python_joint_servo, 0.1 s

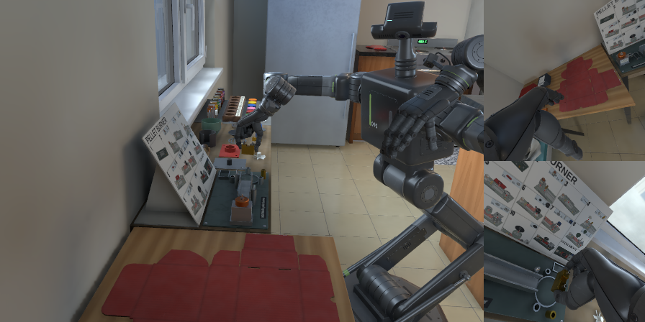R joints 94 41 -81 118 53 -106 99, 497 -173 145, 0 0 -100, 86 -50 0, 24, tips 14 20 124, 14 72 125, 6 45 63, -10 43 56, -22 42 50. L joints -43 84 100 121 96 -101 25, 328 429 334, 0 0 -100, -100 0 0, 96, tips 15 12 123, 21 -106 124, 4 -106 125, -13 -107 122, -28 -104 102. Torso joints 200. Base. Camera 922 1155 630, -27 -89 -36, -96 28 2
right.servo_j([1.632, 0.710, -1.418, 2.053, 0.928, -1.845, 1.734])
right.gripper.move(0.024)
right.move_thumb(0.014, 0.020, 0.124)
right.move_index(0.014, 0.072, 0.125)
right.move_middle(0.006, 0.045, 0.063)
right.move_ring(-0.010, 0.043, 0.056)
right.move_little(-0.022, 0.042, 0.050)
left.servo_j([-0.744, 1.468, 1.744, 2.104, 1.678, -1.758, 0.440])
left.gripper.move(0.096)
left.move_thumb(0.015, 0.012, 0.123)
left.move_index(0.021, -0.106, 0.124)
left.move_middle(0.004, -0.106, 0.125)
left.move_ring(-0.013, -0.107, 0.122)
left.move_little(-0.028, -0.104, 0.102)
torso.move(0.200)
base.move(0.000, 0.000, 0.000)

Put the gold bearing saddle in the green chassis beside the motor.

right.servo_j([1.688, 0.544, -1.485, 1.916, 0.948, -1.802, 1.754])
right.gripper.move(0.008)
right.move_thumb(0.016, 0.047, 0.117)
right.move_index(0.018, 0.047, 0.117)
right.move_little(-0.021, 0.041, 0.051)
left.servo_j([-0.745, 1.467, 1.743, 2.104, 1.678, -1.757, 0.440])
